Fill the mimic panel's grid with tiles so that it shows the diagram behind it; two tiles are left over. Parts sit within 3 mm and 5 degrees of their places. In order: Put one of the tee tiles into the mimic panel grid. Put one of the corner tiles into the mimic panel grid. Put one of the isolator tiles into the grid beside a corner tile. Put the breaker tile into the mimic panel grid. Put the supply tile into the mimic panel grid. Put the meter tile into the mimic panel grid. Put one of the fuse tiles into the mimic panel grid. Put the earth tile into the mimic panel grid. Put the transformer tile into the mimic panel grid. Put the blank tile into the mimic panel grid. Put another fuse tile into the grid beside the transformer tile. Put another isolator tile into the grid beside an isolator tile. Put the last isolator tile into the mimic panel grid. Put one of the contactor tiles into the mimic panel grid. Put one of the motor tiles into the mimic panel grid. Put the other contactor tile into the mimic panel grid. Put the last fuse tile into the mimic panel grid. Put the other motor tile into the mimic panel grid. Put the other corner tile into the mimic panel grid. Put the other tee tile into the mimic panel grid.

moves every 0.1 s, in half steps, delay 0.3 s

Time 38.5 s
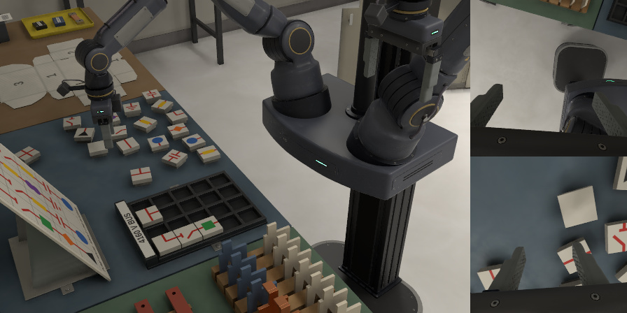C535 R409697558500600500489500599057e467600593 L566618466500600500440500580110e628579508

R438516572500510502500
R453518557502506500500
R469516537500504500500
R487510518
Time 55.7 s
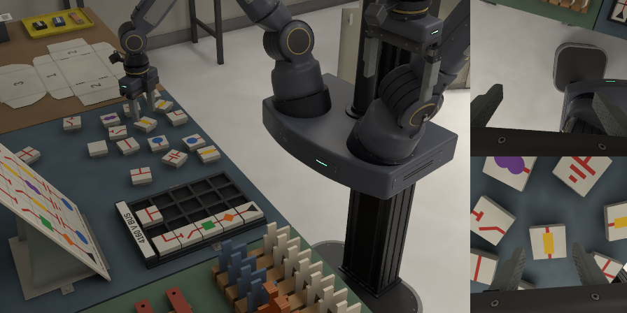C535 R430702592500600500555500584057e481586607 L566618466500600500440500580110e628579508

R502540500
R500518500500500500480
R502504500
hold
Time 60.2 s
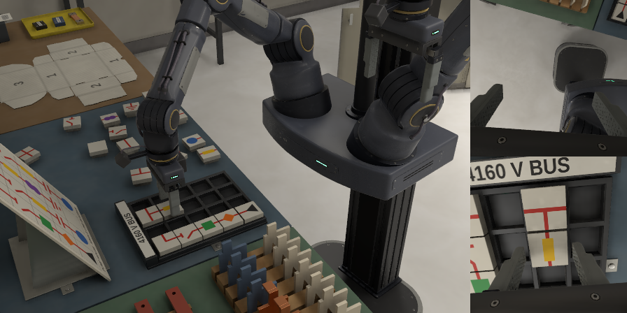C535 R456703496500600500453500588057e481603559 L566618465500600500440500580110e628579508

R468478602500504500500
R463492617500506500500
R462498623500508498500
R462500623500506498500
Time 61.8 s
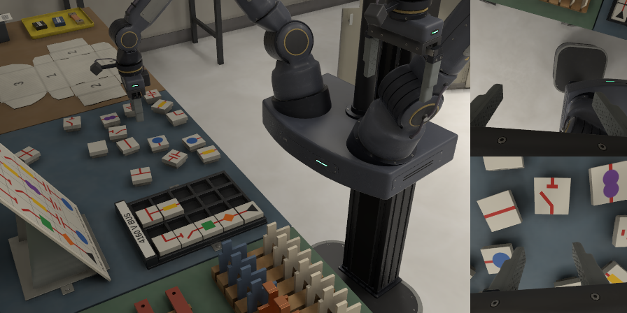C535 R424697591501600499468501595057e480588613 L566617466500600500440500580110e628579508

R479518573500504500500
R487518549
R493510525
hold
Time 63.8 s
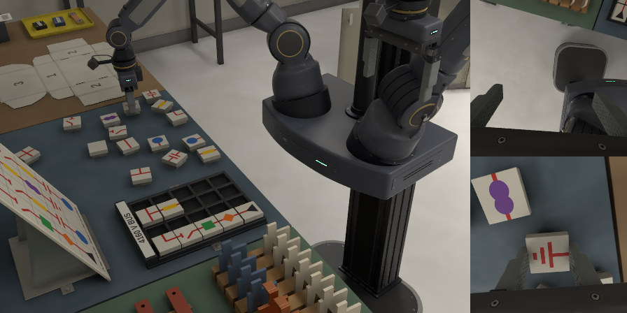C535 R417707614500600500472500596047e473595620 L566617466500600500440500580110e628579508

R543470428500466500500
R553482410500458500500
R559494399500452500500
R562498393500450500500
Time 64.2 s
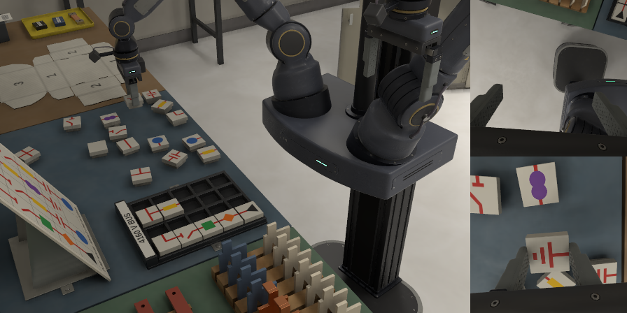C535 R421698606500600500459500591047e479589619 L566617466500600500440500580110e628579508

R564498392500448500500
R564498392500448500500e498498477
R563500396498450500500
R564500394498450500500
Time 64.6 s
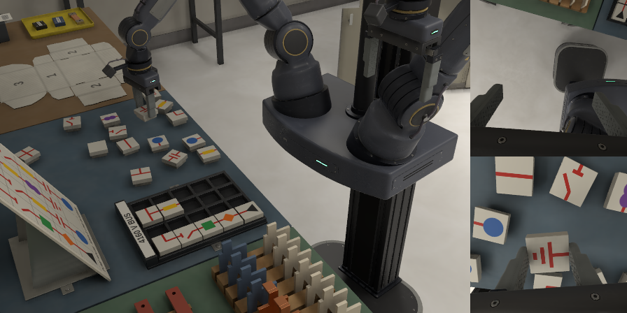C535 R436697580500600500426499567047e484585613 L566617466500600500440500580110e628579508

R564498392500448500500
R564498392500448500500
R562498393500448500500
R561498395498448500500
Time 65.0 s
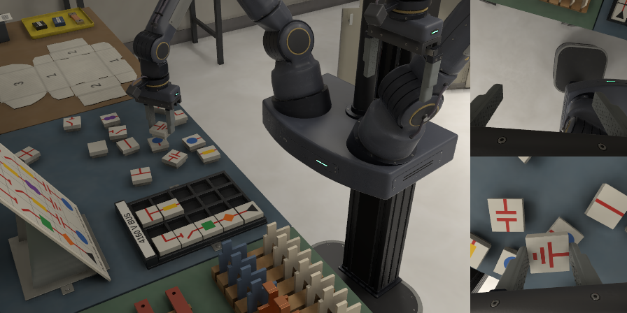C535 R449697557500600500406499534047e482586605 L566617466500600500440500580110e628579508

R564500392498448500500
R563500396500450500500
R561502397500452500500
R556506402498454500500
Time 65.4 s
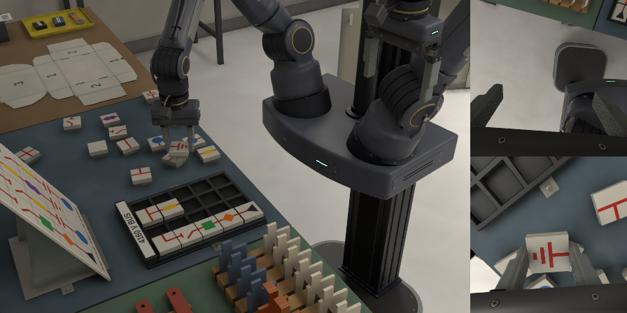C535 R461697536500600500400500500047e480588596 L566618466500600500440500580110e628579508

R550510415498458500500
R538512436500468500500
R526512456500480500500
R514506480498490500500
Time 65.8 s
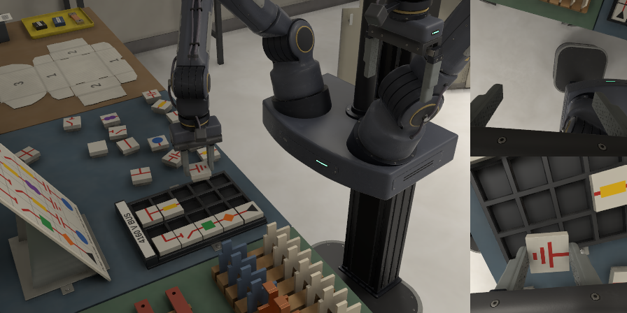C535 R475698513500600500407500462047e478594577 L566618465500600500440500580110e628579508

R505500497
hold
hold
hold
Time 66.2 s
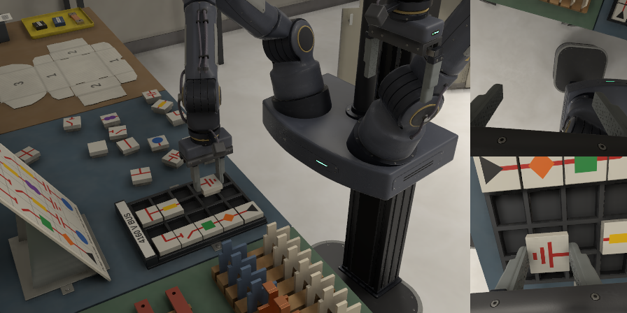C535 R479700507500600500412500453047e478597571 L566618465500600500440500580110e628579508

hold
hold
R499498504
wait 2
R500500502
hold
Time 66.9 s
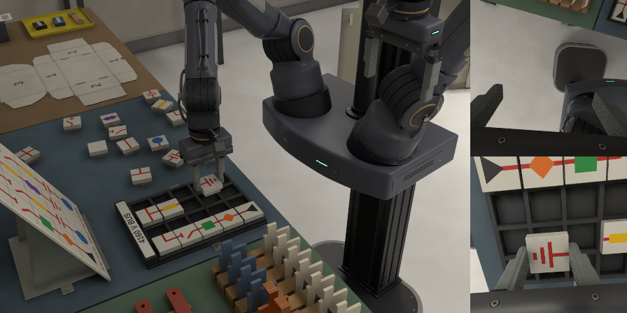C535 R478700507500600500412500453047e478597572 L566618465500600500440500580110e628579508

R500508502
R502522502
R502532502
R502534502
R500526502500500500510
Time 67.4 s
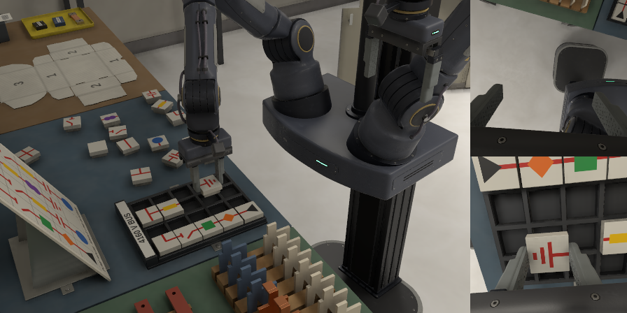C535 R478701507500600500412500453047e478597571 L566618466500600500440500580110e628579508

R500514502
R502506502
hold
R502492502
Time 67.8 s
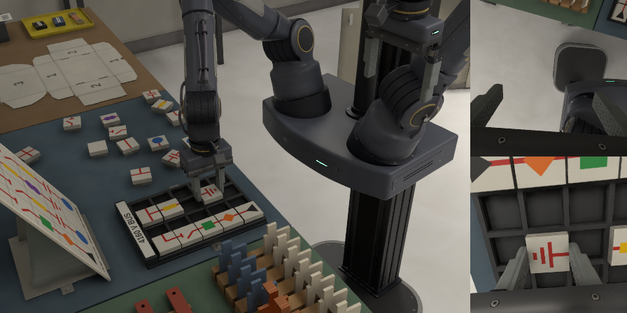C535 R478708507500600500412500453053e476600568 L566618465500600500440500580110e628579508

R500476502
R494464509500504500500
R486464522500510500500
R470464541500518500500
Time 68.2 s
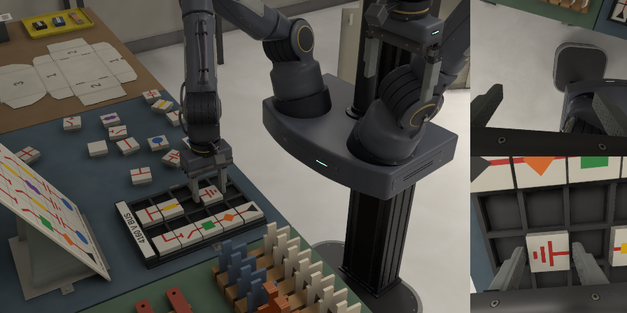C535 R478707507500600500412500453057e476600568 L566618465500600500440500580110e628579508

R452464563500528500500
R437472582500540500500
R424486598500548500500
R419496603500550500500e493488572
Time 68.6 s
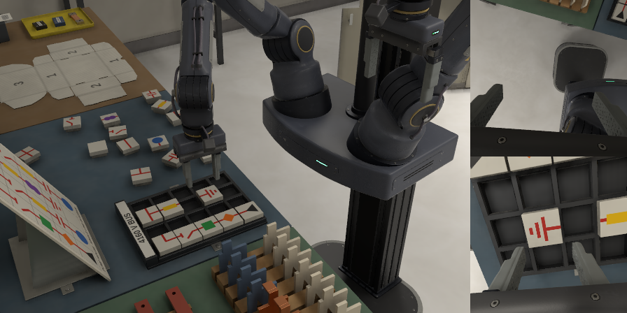C535 R474700513500600500407500462057e477596575 L566618465500600500440500580110e628579508

R416498605500552500500
R416500607500554500500
R416500609500554500500
R416498607500552500500
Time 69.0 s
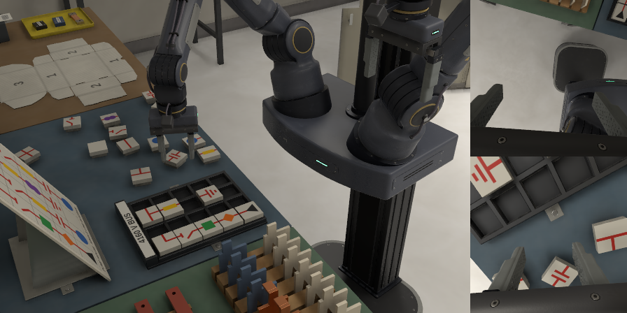C535 R457697533500600500400500497057e477591590 L566618466500600500440500580110e628579508

R416498607502552500500
R416498607502554500500
R416500607500554500500
R419500603500550500500
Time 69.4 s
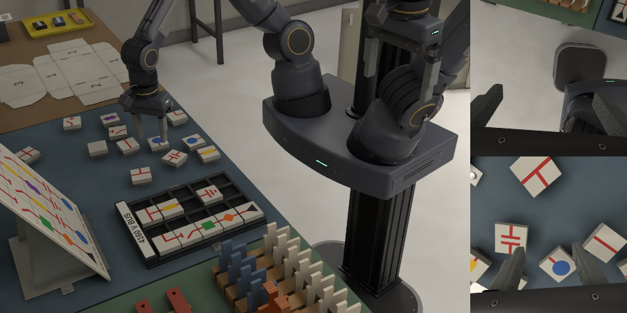C535 R436697559500600500409500541057e477590605 L566617466500600500440500580110e628579508

R416504605502552500500
R419508601502550500500
R429514591500544502500
R445516571500536502500
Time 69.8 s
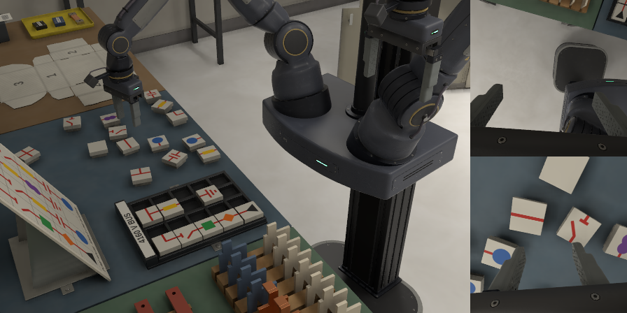C535 R417697581501600500432500573057e473593611 L566617466500600500440500580110e628579508

R460518552500526502500
R476514532500516500500
R492506513
hold
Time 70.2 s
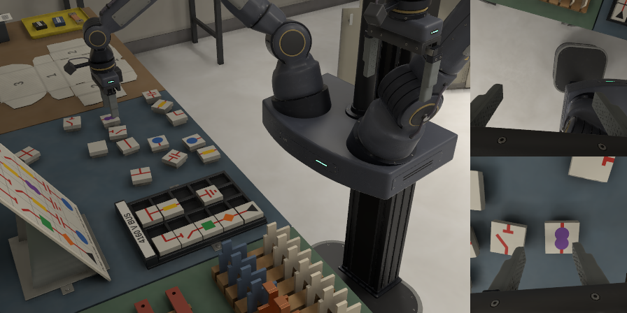C535 R405700596500600500453500588057e469598613 L566617466500600500440500580110e628579508

R502498500502500502500
R502498500
hold
R502512500
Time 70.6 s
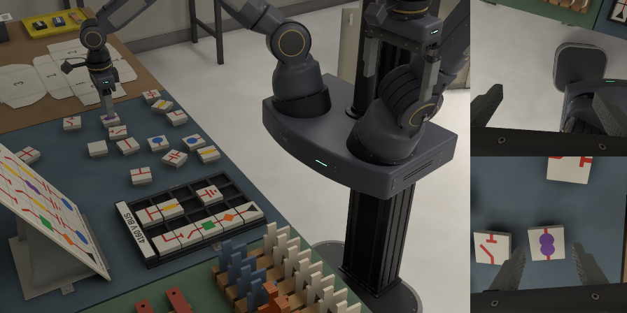C535 R403702599500600500458500591057e467601614 L566617466500600500440500580110e628579508

R502536500
R502544500500500500484
R502528500
R504512501500500500480
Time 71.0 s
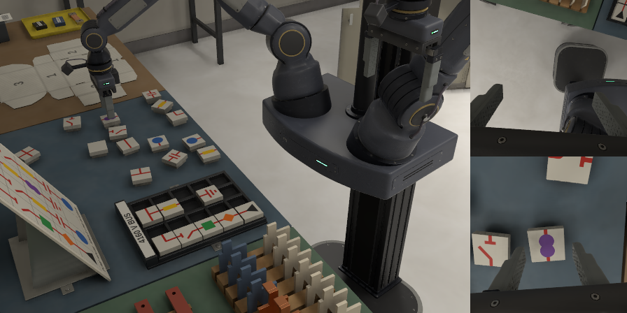C535 R403704599500600500458500591057e467601614 L566617466500600500440500580110e628579508

hold
R502498500
hold
R502486500
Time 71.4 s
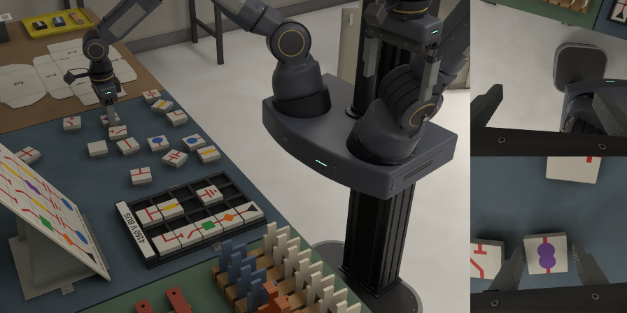C535 R403710599500600500458500591050e464604613 L566617466500600500440500580110e628579508

R502466500
R508452491
R516452478
R530458459
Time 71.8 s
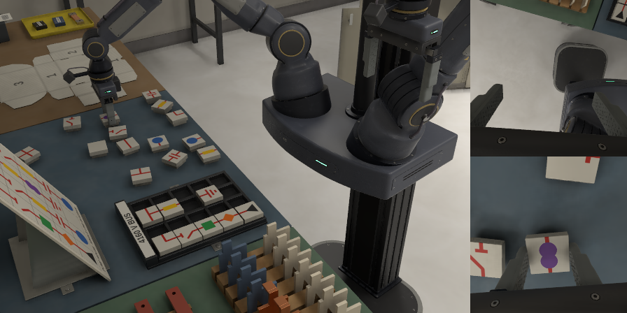C535 R403708599500600500458500591047e464604613 L566617466500600500440500580110e628579508

R542466436
R555476418500498500500
R566488402e521476475
R573496389e518482469
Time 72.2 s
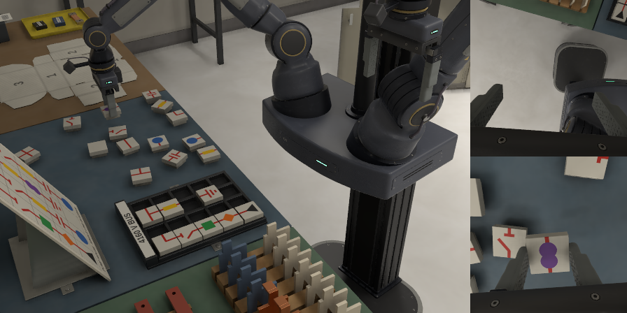C535 R407699593500600500458500591047e469598612 L566617466500600500440500580110e628579508

R575500389498498498500e514486458
R574498391e514488454
R575498389500498500500e513490450
R572498391
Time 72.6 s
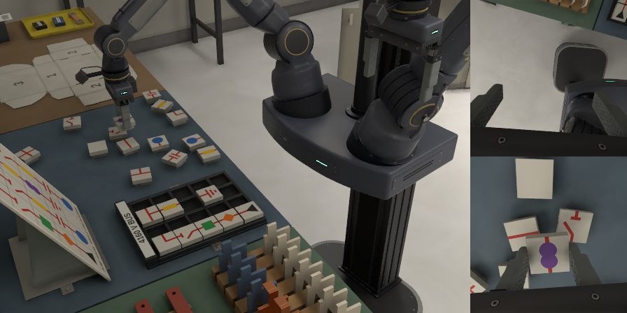C535 R423697568500600500456500590047e475591604 L566618466500600500440500580110e628579508

R572498391500498500500
R572500391
R573500389498498500500
R575500389498498500500
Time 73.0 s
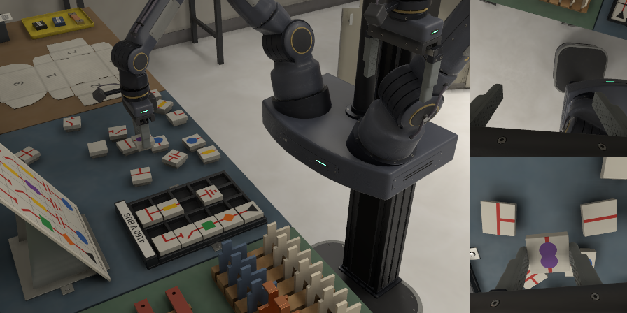C535 R437697547500600500456499590047e477590595 L566617466500600500440500580110e628579508

R572500391
R570504395
R563508408500498500500
R552510426
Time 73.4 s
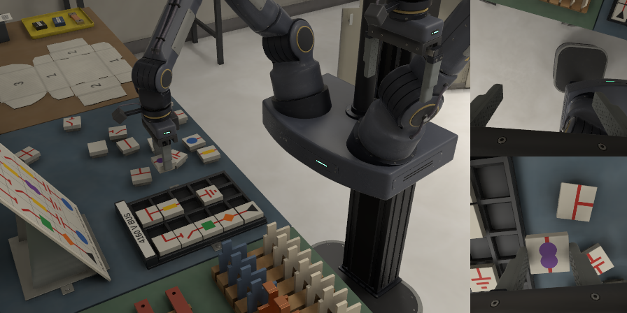C535 R453697523500600500454500589047e480591581 L566618466500600500440500580110e628579508

R536512446
R522510469
R510504490
hold
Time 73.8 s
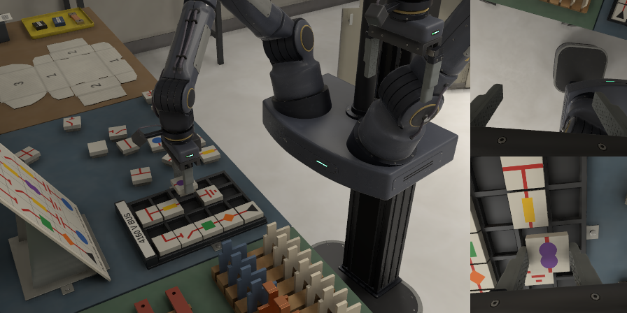C535 R466699503500600501454499589047e485595564 L566618465500600500440500580110e628579508

hold
hold
R500514502
R500530502
R500536502
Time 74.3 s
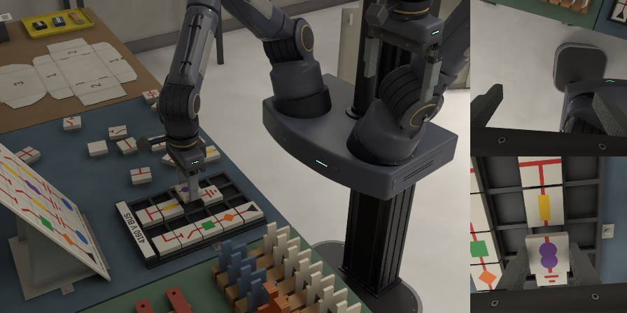C535 R467700501500600500454500589047e485596563 L566618466500600500440500580110e628579508

R500530502498500500510
R502520502
R499510504
hold
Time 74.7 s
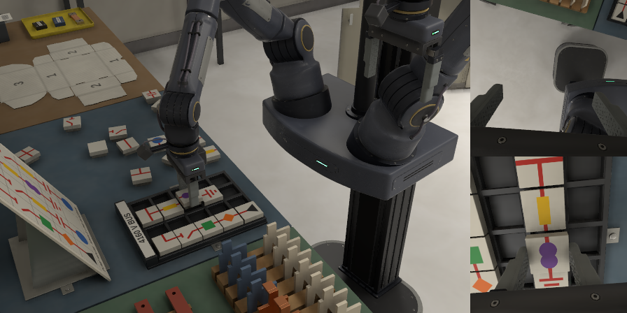C535 R467705501500600500454500589047e484598560 L566618465500600500440500580110e628579508

R502498502
R502484502
R499468504
R489464514
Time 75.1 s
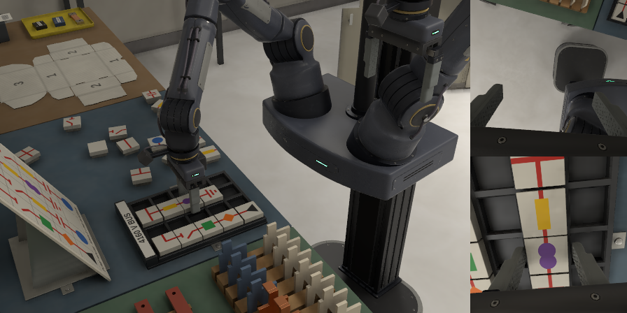C535 R467708501500600500454500589057e484600560 L566618465500600500440500580110e628579508

R475464528500502500500
R453464546e482484545
R434464563500504500500e476486557
R419478579500506500500
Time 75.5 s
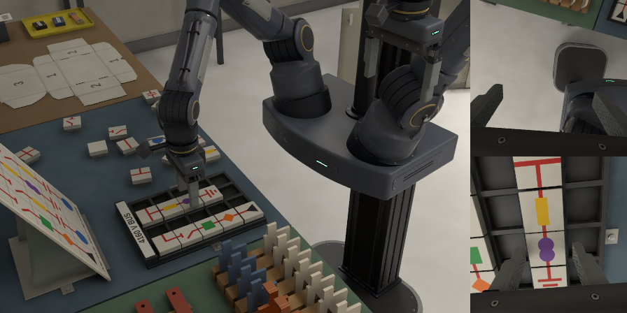C535 R465703503500600500454500589057e484596564 L566618465500600500440500580110e628579508

R407492591500508500500
R402498596500508500500
R402498594500506500500
R402500596502506500500
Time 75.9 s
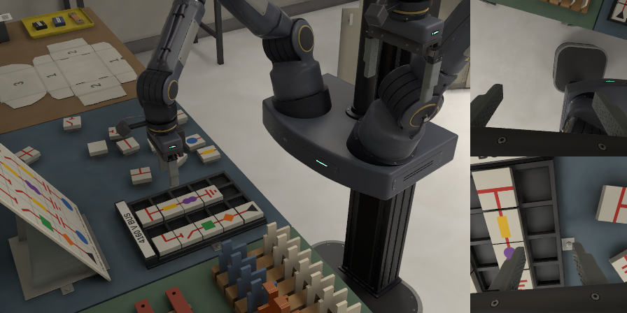C535 R450697517500600500457500590057e478594577 L566618466500600500440500580110e628579508

R402500594500506502500
R402502596500506502500
R404504595500508500500
R414512584500506500500
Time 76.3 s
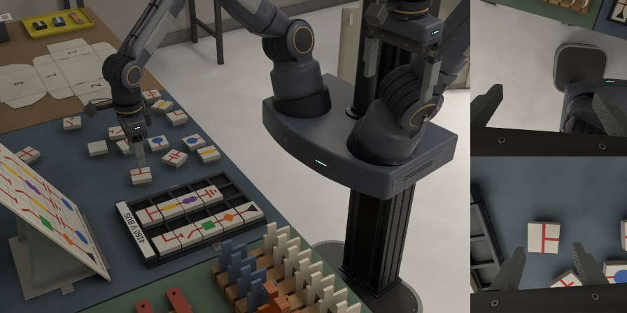C535 R431697534500600500461500592057e473595585 L566618466500600500440500580110e628579508

R423516576500506500500
R443518557
R463516538502502502500
R482510519502502502500
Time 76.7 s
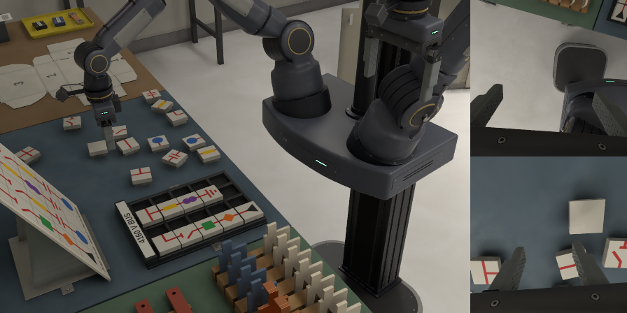C535 R411698554500600500466501594057e466601593 L566617466500600500440500580110e628579508

R495502507
hold
hold
hold
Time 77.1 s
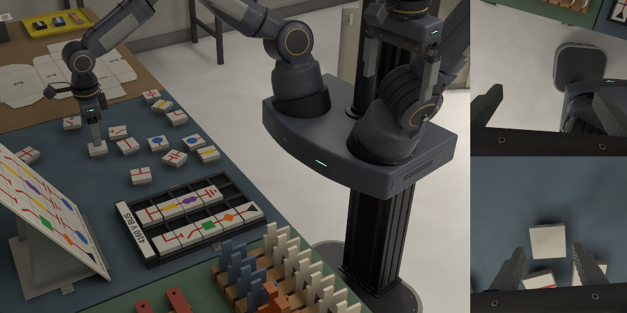C535 R401702563500600500468500595057e462606595 L566617466500600500440500580110e628579508

hold
R502498498
hold
R504498499
hold
R502498500
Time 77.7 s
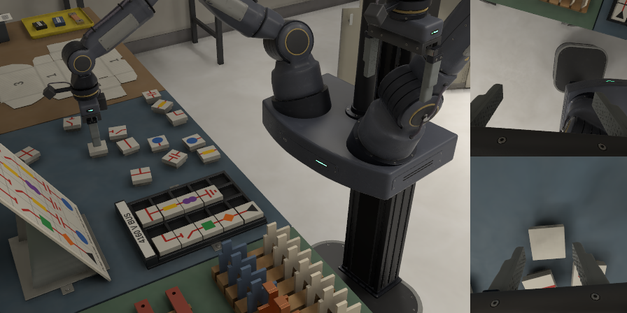C535 R401702563500600500468500595057e462606595 L566617466500600500440500580110e628579508

R500502500
R502524500
R502544500500500500484
R502538502
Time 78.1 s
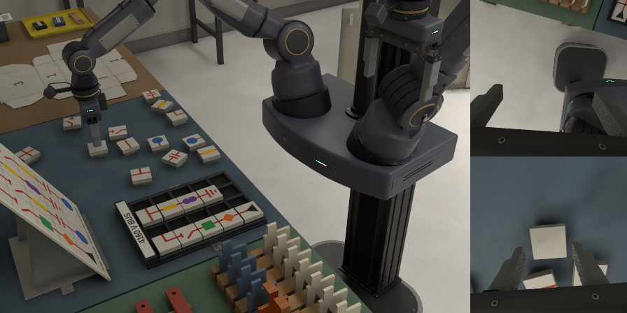C535 R401702562500600500468500595057e462606595 L566617466500600500440500580110e628579508

R500518502500500500480
hold
R502500500
hold
